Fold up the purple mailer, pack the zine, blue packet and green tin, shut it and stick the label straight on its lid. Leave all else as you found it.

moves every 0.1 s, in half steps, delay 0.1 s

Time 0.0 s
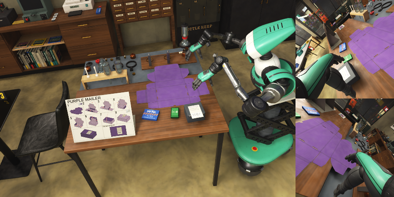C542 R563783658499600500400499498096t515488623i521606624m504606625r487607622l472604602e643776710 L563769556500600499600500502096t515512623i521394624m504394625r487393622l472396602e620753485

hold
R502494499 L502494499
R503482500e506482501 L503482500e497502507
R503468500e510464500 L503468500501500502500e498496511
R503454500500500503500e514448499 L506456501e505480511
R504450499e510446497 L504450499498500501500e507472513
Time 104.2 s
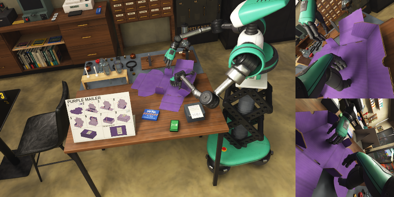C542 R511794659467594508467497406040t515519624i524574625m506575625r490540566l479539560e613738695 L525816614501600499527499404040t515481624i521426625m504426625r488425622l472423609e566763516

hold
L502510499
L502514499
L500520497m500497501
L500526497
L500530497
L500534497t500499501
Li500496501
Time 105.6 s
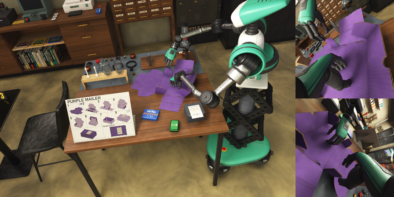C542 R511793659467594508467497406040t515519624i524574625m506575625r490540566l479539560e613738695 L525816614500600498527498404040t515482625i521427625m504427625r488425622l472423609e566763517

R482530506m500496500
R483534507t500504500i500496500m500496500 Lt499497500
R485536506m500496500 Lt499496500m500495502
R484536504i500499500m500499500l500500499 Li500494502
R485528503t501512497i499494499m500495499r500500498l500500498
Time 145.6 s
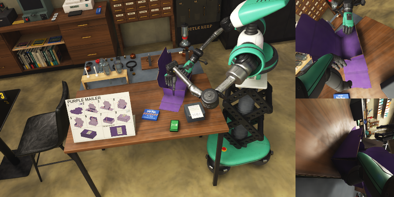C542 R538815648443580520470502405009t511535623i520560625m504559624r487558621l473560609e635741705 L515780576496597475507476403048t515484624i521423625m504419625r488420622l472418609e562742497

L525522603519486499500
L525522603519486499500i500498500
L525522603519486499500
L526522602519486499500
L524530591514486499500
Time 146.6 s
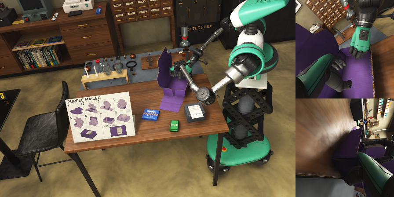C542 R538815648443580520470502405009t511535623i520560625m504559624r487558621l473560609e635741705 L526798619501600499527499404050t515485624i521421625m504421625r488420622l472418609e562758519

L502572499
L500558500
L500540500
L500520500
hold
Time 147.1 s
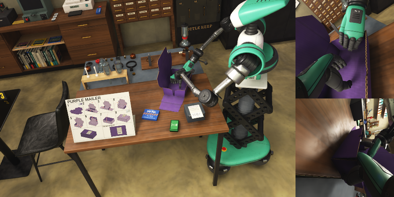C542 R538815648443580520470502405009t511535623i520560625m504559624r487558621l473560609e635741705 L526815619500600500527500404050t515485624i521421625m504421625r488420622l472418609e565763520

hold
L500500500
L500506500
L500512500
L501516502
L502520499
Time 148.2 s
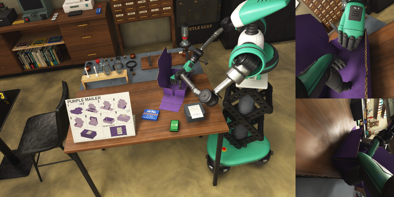C542 R538815648443579520470503405009t511536623i520560625m504559624r487558621l473560609e635741705 L525816620500600500527500404052t515488624i521422625m504422625r488420622l472418609e565763521

Lt500495501i500498501
L503538493
Lt500494501m500497501
L503540493t501494500i500497500
Lt501493500
R505512504 L501542494i500497500
Lm500497501
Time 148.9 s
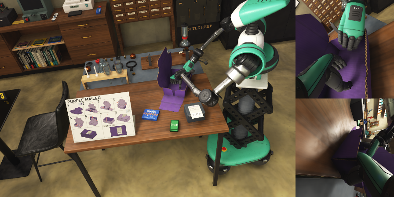C542 R538815648443579520470503405009t511536623i520560625m504560624r487558621l473560609e635741705 L525816620500600499527499404052t515488624i521422625m504421625r488420622l472418609e565763521

R505510504m500495497r501497499 Lt500492500i499497500
Li499496500
R505508504 Lt500491500
R504506502
Lt500490500
R504504502
hold
R504502502t506528488i500483494m500493497l500499500 Lt500489499m499496501
hold
Lt500488499i501498501
hold
Lt500488500i501499501
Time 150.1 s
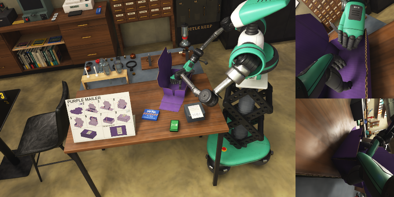C542 R539814648443579521470503405009t511536623i519560625m504560624r488558621l473559609e635741705 L525816620500600500527500404053t515488624i521420625m504421625r488420622l472418609e565764521

Lt500487500m500497502
hold
R502500503501500502500 Lt499486499
R501498502502500506500 Li500499500m500497501
R500496503503498508500 L504542495
R498494504503498510500 Lt498485499
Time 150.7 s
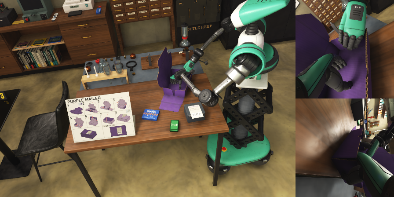C542 R539814648441578521470503405008t512536624i520560625m504559624r488558621l473559609e636742705 L525816620500600500527500404053t516488625i522420626m504420625r488420622l472418609e565764521

R496494505504500512500 Lm500498501
R496492505504500512500t503528487l500499500 Li499500500
Lt498485499
Lm500499501
Rt500527488i500483493r500496499 L502542496t498484498
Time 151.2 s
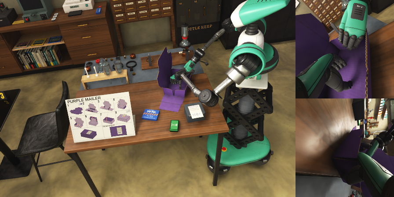C542 R538813648438575523469504405008t514536624i520560625m504559624r487557621l473558609e638743705 L525816620500600500527500404053t515487624i521420626m504420625r488420622l472418609e565764521

hold
Li499501499
R495500503 Lt498483498m500500501
R496506505
R496512505t499528487m501494498r501496498 Lt498483498
R496518505 Li501500500
R497522507 Lt498482498m501501501
R497528507
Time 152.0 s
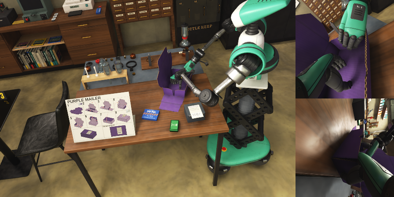C542 R538814648437574523469504405008t513536624i520559625m504558624r488557621l473558609e638744705 L525816620499600500527500404052t515487624i520421625m503419625r488420622l472418609e565764521

R497534507 Lm501502501
R497536507t506530486i500485494r500498499
R497538510 Lt498482498m501503501
R497538510 Li500500501
hold
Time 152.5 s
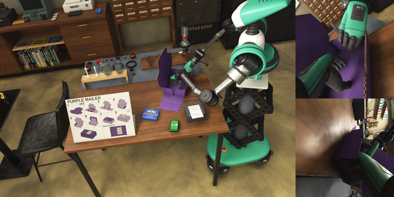C542 R538814647437574523469503405008t513535624i520558625m504557624r488556620l473558609e637744704 L526816620499600500527500404052t515486624i521421625m504419625r488420622l472418609e566764521

R497540510 Lm501504501
hold
Lt499482498
Lm501505500
Li500500499
Lm502505500
hold
Lt499482498m501505500
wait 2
Lt500482498
R497542510
hold
Li500500501m500503501
Lm499503501
Lt501481498
R494506505499500498500t505529487i500487495m500497498r500499500
R497512507501498502500t505526490i500489496m500497499
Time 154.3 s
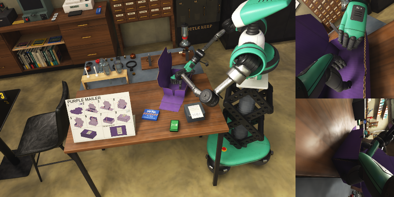C542 R538814647437574523469503405008t513534624i520558625m504557624r488556620l473558609e637745704 L526816620499600500527500404050t514486624i521421626m504421626r488420622l472418609e566764521

R502520506501496509500t504523491i500489496m500497499r500499500
R502520506t503521492i499490496m500498499
R494518509t503520493i499491497 Li500498500m499501500
R488516511m500498499
R485516513t503519493i500492497
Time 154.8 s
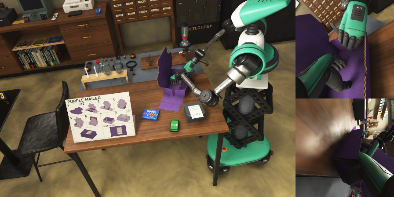C542 R538814647437574523469504405009t514535624i520559625m504558624r488556621l473558609e638744705 L526816620499600500527500404050t514486624i521421626m504422626r488420622l472418609e566764521

R479516515 Lt502481498
R476516517 Lm500501501
R476516517t501518494m500499500 Lm500501501
R481516514 Lt502483498i500501499m500501500
Lt502484498
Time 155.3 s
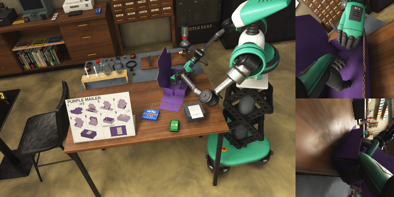C542 R537814648436574523470504405009t515535624i521559625m504558624r488556621l473558609e636744705 L526816619499600499527500404048t514483625i521419626m503421626r488420622l472418609e565764521

Lt502485498i500501500m501501500
Ri500493498
Rt500517494 Lt502486498
R487516512t500520493i499491497m500498499 Lt502487498
R494518509t502529487i499486495m500495498r500498499
R501518509502498503500t502530486i499486494r500497499 Lt502488498
R500518507t502531486i499485494m500494498l500499500 Lt502488499m501501500
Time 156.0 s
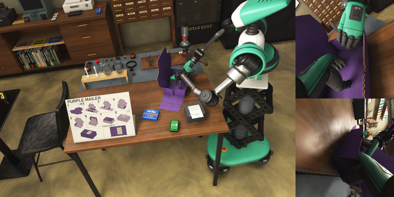C542 R537814648436573523470503405008t514535624i522559625m504558624r487557621l473558609e637744705 L525816619499600499527500404048t515484624i521421625m504421625r488420622l472418609e565764521

R500518507 Lt502488499
R500516507500498503500
Rr501497499
R499514508 Lt502489500i499499501m500500501
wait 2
Li499498500
Lt502489500
Lt502490500i499497500m500499501
hold
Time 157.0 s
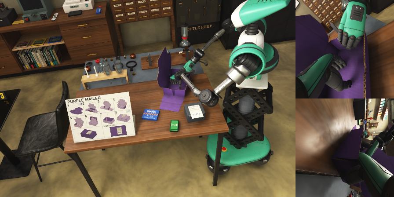C542 R537814648436573523470504405008t514536624i521559625m504558625r488557621l473557609e637744705 L525816620500600500527500404048t515484624i521421626m504422625r488420622l472418609e565763521

R500518507 Li500498500m500498501
R500524507 Lt502491499
R500530507 Lm500498500
R499536508t505531486 Li501498500
R499538508 Lt502492500m500498501
R500540510 Lm500498501
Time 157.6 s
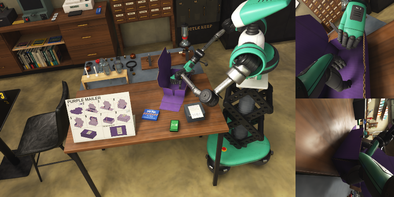C542 R537814648436573523470503405008t514535624i521558625m504558624r488556621l473557609e637744705 L525816619499600499527500404048t515484624i520420625m504421625r488420622l472418609e565763521

Lt502493500
R500542510 L502544499
Lt502494500
R500540510
hold
Lt502495500m500497500
Li500499500
Lt502495501m500497501
hold
Lt502496501
Li500500501
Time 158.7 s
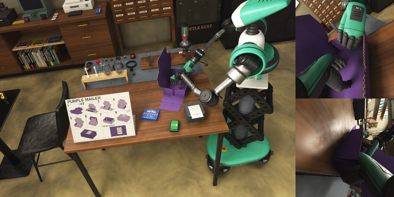C542 R537814648436573523470503405008t513535624i521558625m504557624r488556621l473557609e637744705 L525816620499600499527500404049t515484624i521420625m504420625r488420622l472418609e565764521

hold
Lt503496501
R500542510 Lt503496501i501500500
hold
Lt503497500m500499500
R500540510
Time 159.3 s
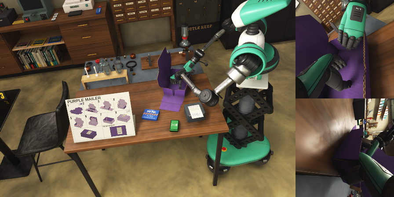C542 R537814648436573523470503405008t513535624i521558625m504557624r488556621l473557609e637744705 L525816620499600499527500404049t515485625i521421626m504420626r488420622l472418609e565763521

hold
Lt503497500
hold
Lm500499501
Rt505530487 Lt503497501i500500499
Rt505527488i499487495m501496498
R499542508t504525490i499488496m501497498r500498499 Lt504498501i499500500m500500501
Rt504524490i499489496
Rt504524491i500490496
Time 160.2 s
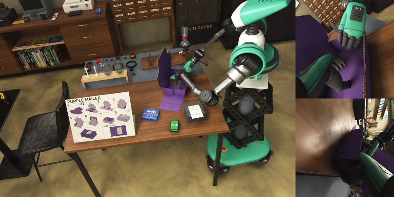C542 R537814648436573523470503405008t513534624i520558625m504557624r488556621l473557609e637744704 L525816620499600499527500404050t515485624i521421625m504420625r488420622l472418609e565764521

R498542511t505523491
Rm500498499r500499500
Rt504523492i500491497 Lm499499500
Li501500500
R498544511t504522492
hold
hold
Lm500500501
R498544511
R498546511
Lt504498501
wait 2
R497546512 Li499500500m501500500
R497548512 Lt504499501
hold
R492506503499500498500
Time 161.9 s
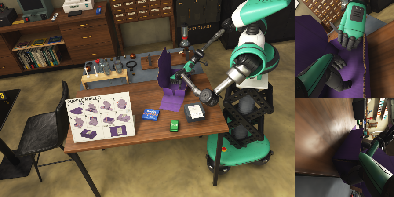C542 R537814648436574522470503405009t512534624i521558625m504557624r488556621l473557609e636744705 L525816620499600499527499404050t515485624i521421625m504420625r488420622l472418609e565763521

hold
Lm500500501
Li500499500
Lm500498501
hold
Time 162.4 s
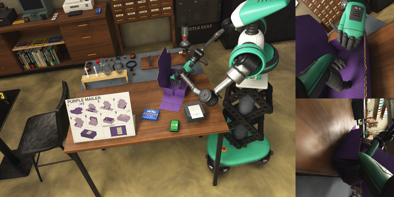C542 R537814648438575522470503405009t513534624i521558625m504558624r488556621l473557609e636743705 L525816620499600499527499404050t515486625i521421625m505422625r488420622l472418609e565763521

L496502501500500500500t504499501i500498501m499496501r500498500l500498500
L498496497502500499500t504500501m499495501
L501488494t500501500i500498500
Rt503521493r500497499 L503464490t497502499m500500499
L497430495
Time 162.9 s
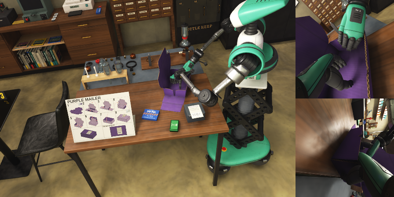C542 R537814648437575521470502405009t513534624i521558625m504558624r487557622l473557609e636743705 L525814619500600499527499404053t518486625i521419626m504417626r488418622l472416609e565763520

L492424506501512504500t498501499
L490436517501530509500
L492452533502546513500
L494464546503556518500i500501500
L499474564501558519500
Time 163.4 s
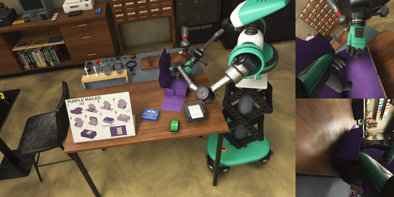C542 R537814648437575521470502405008t513535624i521558625m504558624r487557622l473557609e636743705 L523798624492600502503502400054t515488624i521418625m504418625r488418622l472416609e560758522

Rt502521492 L503478579503554518500
L507480589503550515500
L510484589503546515500
L517494589503532510500
L526510585
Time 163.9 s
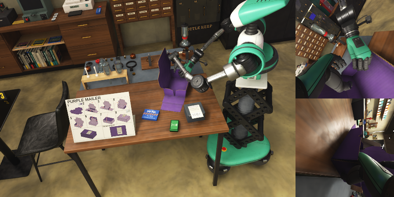C542 R537814648437575521470502405008t512535624i521558625m504558624r487557622l473557609e636743705 L524792645481598510458501409054t515488624i521419625m504418625r488418622l472416609e556752542

L525522569
L515530546
L506524523
hold
L500502500
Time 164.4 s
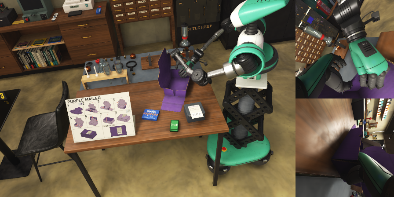C542 R537814648437575521470502405008t512535624i521558625m504558624r487557622l473557609e636743705 L529797658480598511456501410054t515488624i521419625m504418625r488418622l472416609e559751557

L500500500
Rt501520492r501496498
L498500504
R498510504 L499498508
L498496511
R498512504 L497498510
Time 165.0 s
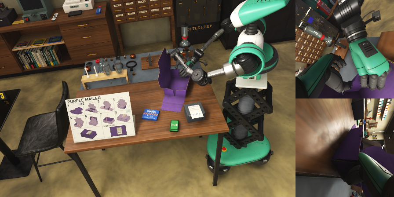C542 R537814648437575521470502405009t512535624i521558625m504558624r488556621l473557609e636743705 L529797659480597511456501410054t515488624i521419625m504418625r488418622l472416609e559751558

L496502505
L498506504
R498514504 L498510501
L500512500
L499514498
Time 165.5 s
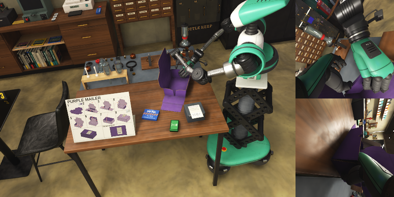C542 R537814648437575521470502405009t512534624i521558625m504558624r488556621l473557609e636743705 L529797660480597511456501410054t515488624i521419625m504418625r488418622l472416609e560751560

L497516500
L497518500
L497520500
R499514506 Lt502500501
hold
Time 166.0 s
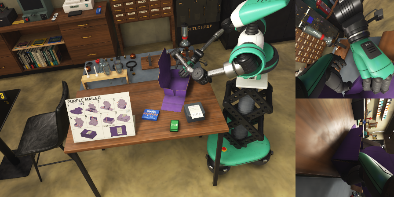C542 R537814648437575521470502405009t512534624i521558625m504558624r488556621l473557609e636743705 L529797661479597511456500410054t513488624i521419625m504418625r488418622l472416609e560751560

Lt503500501
hold
Rt502522492i499490496m500497499r501497499 Lt504500501
Rt504530487i499486494m500495498r501496498 L495510496
Rm500494498 L495500496
Rt504531487i499485494 L495498494
L497498492t504502500
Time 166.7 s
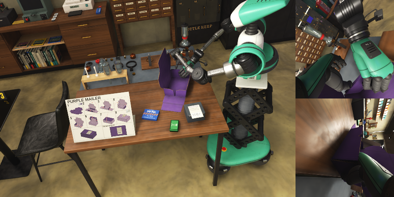C542 R537814648437575521470502405008t512535624i521558625m504558624r488557621l473557609e636743705 L529797660480597510456500410053t515486625i521419625m504418625r488418622l472416609e560751560

Rr500497499 L497506492
L498512497500500500500t502503500
L497516500t499501500
L497520500t498501500
hold
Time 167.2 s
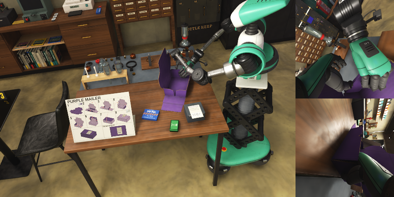C542 R537814648437575522470502405007t511535624i521558625m504558624r488557621l473557609e636743705 L529797659479597511456500410054t517488625i521419625m504418625r488418622l472416609e560751559

hold
hold
Lt499501500
L494524499
L494528499
L494534499
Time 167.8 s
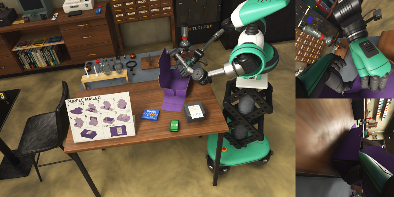C542 R537814648437575522470502405007t511535624i521558625m504558624r488557621l473557609e636743705 L529797659479597510456500410055t516488624i521419625m504418625r488418622l472416609e560751559

L492538499t499500501
L492540499t499499501
L490542497
Rt504530487m500493497r501495498 Lt500498501
L489542495t500497501
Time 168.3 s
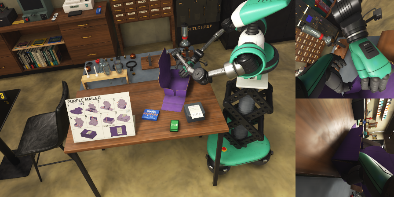C542 R537814648437574522470502405007t511535624i521558625m504558624r488557621l473557609e636743705 L529798660478597509456498410056t514490624i521419625m504418625r488418622l472416609e560751560

hold
L489544495t500496501
Lt501496501
Lt501496502
Lt501495502
hold
Lt502495501
R496520505
